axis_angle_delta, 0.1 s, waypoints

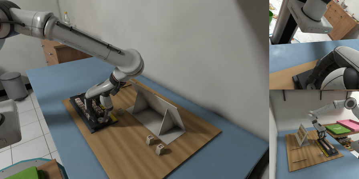R 492 -277 56, -1 -1 -100, -61 80 0, 19, tips 20 45 177, 34 85 178, 8 84 177, -14 60 80, -31 59 72. Base. Camera 295 -808 511, 51 71 -49, 82 -58 0

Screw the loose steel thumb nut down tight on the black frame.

position: 0.0 -0.2 0.0; rotation: 0.03 -0.03 -1.00 16.3; gripper: 0.4; thumb: 0.5 1.2 -0.3; index: -0.1 -0.5 -0.1; middle: 0.1 -0.4 -0.1; ring: 0.0 0.0 0.0; little: 0.1 0.0 0.0
base: 0.0 0.0 0.0
